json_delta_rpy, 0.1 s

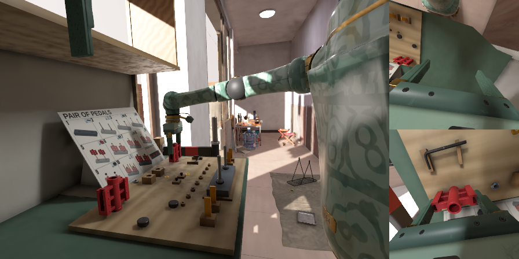R 611 -471 873, 0 0 -100, 3 100 0, 91. L 460 268 1141, 0 0 -100, 0 100 0, 110. Base. Camera 299 397 1078, 24 -96 -13, -97 -24 -5

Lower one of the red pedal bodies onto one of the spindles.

{"right": {"position": {"x": -0.1, "y": 0.4, "z": 2.2}, "rotation": {"roll": 0.0, "pitch": 0.1, "yaw": 0.0}, "grip": 0.73}}
